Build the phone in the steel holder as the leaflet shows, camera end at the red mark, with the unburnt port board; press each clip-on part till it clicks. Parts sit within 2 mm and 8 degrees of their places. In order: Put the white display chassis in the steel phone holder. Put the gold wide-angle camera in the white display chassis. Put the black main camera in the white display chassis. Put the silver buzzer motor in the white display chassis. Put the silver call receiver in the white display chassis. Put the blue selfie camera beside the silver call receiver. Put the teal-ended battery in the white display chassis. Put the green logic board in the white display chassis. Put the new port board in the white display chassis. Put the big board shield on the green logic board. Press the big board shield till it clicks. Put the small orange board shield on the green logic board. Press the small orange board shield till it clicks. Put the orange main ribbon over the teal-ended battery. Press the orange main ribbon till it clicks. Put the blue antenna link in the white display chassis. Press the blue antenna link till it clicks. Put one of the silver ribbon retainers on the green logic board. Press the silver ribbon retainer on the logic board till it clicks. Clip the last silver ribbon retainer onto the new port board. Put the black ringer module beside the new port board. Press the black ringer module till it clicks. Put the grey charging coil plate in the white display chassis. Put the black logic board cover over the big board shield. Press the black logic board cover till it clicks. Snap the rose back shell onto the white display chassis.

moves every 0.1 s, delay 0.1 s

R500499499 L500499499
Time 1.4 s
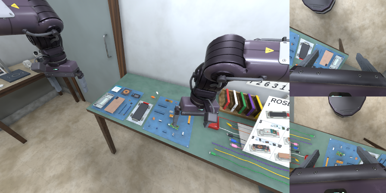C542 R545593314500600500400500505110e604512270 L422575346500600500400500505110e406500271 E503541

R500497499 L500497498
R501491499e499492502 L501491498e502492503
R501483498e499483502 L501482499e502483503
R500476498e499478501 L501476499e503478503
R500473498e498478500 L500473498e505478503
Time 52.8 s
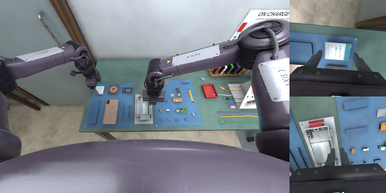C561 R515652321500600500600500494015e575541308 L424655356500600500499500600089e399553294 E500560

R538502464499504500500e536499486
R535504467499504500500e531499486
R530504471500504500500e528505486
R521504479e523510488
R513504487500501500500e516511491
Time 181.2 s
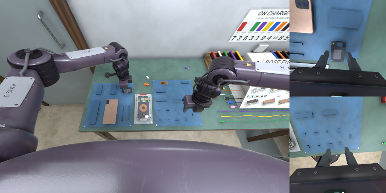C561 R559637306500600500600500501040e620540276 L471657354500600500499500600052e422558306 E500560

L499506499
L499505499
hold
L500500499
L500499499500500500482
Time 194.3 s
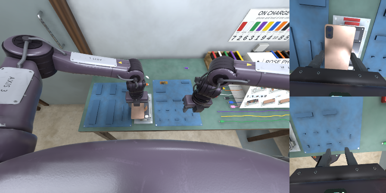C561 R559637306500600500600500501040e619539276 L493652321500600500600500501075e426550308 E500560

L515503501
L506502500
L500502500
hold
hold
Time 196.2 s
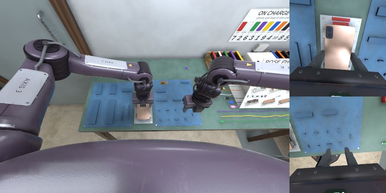C561 R559637306500600500600500501040e620539276 L499656322500600500600500501075e434553310 E500560

L499509499
L499511499
L499512499
L499510499
L499506499
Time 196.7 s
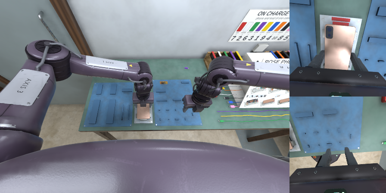C561 R559637307500600500600500501040e620540277 L499657323500600500600500501075e435554311 E500560

L499501499
L499500499
hold
hold
hold
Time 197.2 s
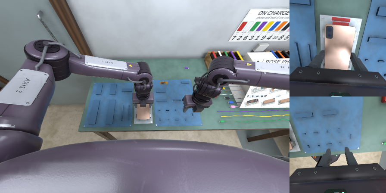C561 R559636306500600500600500501040e619539276 L499656322500600500600500501075e434554310 E500560

L499500499500500500510
L499500499500500500505
hold
hold
hold
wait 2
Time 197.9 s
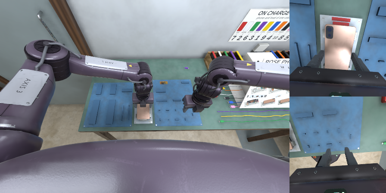C561 R559636306500600500600500501040e619539276 L499657322500600500600500501080e434554310 E500560

hold
L500495499
L499491499
L497490499
L494490498
L486487498
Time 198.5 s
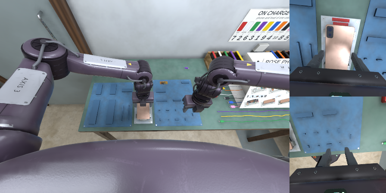C561 R559637306500600500600500501040e619539276 L498654322500600500600500501080e433552310 E500560

L476483498
L466478497e468482493
L461476496
L459477495
L459478495
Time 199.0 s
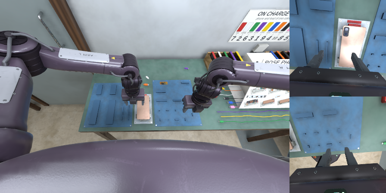C561 R559637306500600500600500501040e619540276 L484645321500600501600500501080e419545306 E500560

L459478496
L460480496
L464484496
L469488497
L478492498
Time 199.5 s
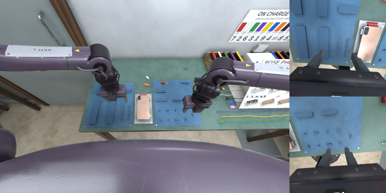C561 R559637306500600500600500501040e620540276 L463634319500600501600500501080e399539295 E500560

L487496498
L494499498
L498501499
L500502499
hold
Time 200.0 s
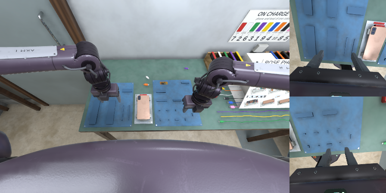C561 R559637306500600500600500501040e620540277 L456632319500600500600500501080e393538290 E500560

hold
hold
hold
hold
hold
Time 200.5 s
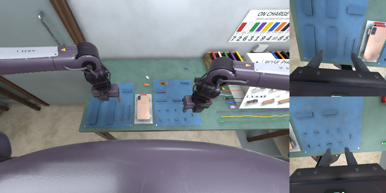C561 R559637306500600500600500501040e620540277 L456632319500600500600500501080e394538291 E500560

hold
hold
hold
hold
hold
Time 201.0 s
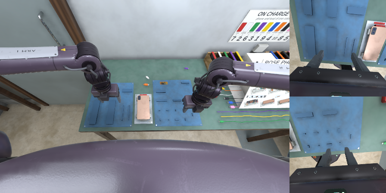C561 R559637306500600500600500501040e620540276 L456632319500600500600500501080e394538291 E500560

done
